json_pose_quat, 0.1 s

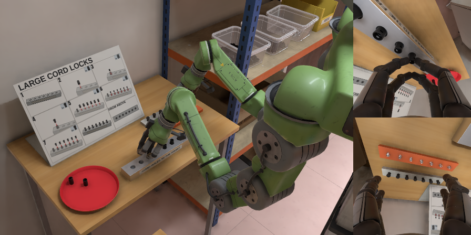R 591 -187 105, 39 2 -92, -6 100 0, 126, tips 18 -74 147, 18 74 147, -18 74 147, -18 -74 147. L 544 102 59, 37 26 -89, -57 82 0, 8, tips 18 12 146, 18 -13 146, -18 -6 146, -18 5 146. Base. Camera -24 780 943, 42 -64 -64, -81 -58 4
{"right": {"position": [0.591, -0.187, 0.105], "rotation": [0.198, -0.028, 0.980, 0.005], "gripper": 0.126, "thumb": [0.018, -0.074, 0.147], "index": [0.018, 0.074, 0.147], "middle": [-0.018, 0.074, 0.147], "ring": [-0.018, -0.074, 0.147]}, "left": {"position": [0.544, 0.102, 0.059], "rotation": [0.222, -0.292, 0.928, 0.070], "gripper": 0.008, "thumb": [0.018, 0.012, 0.146], "index": [0.018, -0.013, 0.146], "middle": [-0.018, -0.006, 0.146], "ring": [-0.018, 0.005, 0.146]}, "base": [0.000, 0.000, 0.000]}

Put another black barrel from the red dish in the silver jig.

{"left": {"position": [0.544, 0.102, 0.056], "rotation": [0.222, -0.292, 0.928, 0.069], "gripper": 0.000, "thumb": [0.018, 0.000, 0.142], "index": [0.018, 0.004, 0.139], "middle": [-0.018, 0.009, 0.138], "ring": [-0.018, -0.011, 0.138]}}
